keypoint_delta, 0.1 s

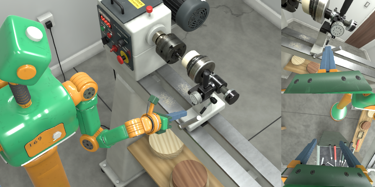R -443 1115 486, 0 100 0, 80 0 60, 80. L 90 1348 910, 70 47 54, 71 -42 -57, 0. Camera 2422, -3 80 60, 100 4 0

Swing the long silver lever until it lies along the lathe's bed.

R500500500500500499500500499 L500499500500500500500500500
